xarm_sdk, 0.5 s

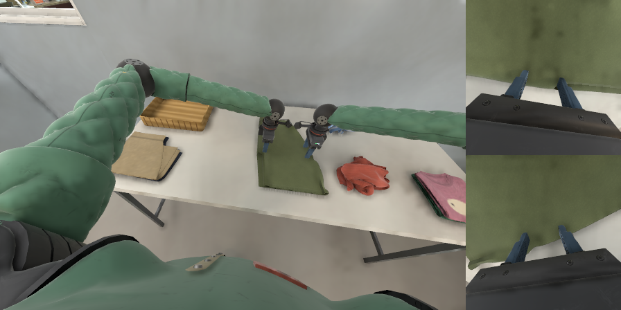R 701 -259 838, 0 0 -100, 100 1 0, 59. L 703 -56 839, 0 1 -100, -100 0 0, 60. Base. Head 10 50. Camera 141 10 1419, 63 11 -77, 17 -98 0
right.set_servo_cartesian([701.5, -259.1, 838.2, -179.8, 0.0, 90.3])
right.set_gripper_position(460)
left.set_servo_cartesian([702.8, -55.5, 838.8, -180.0, 0.4, -90.0])
left.set_gripper_position(460)
base.move(0.0, 0.0, 0.0)
head.move(10.0, 50.0)

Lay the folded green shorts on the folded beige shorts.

right.set_servo_cartesian([702.3, -257.7, 814.3, -180.0, -0.2, 90.3])
right.set_gripper_position(483)
left.set_servo_cartesian([701.8, -56.4, 813.3, -180.0, 0.0, -89.9])
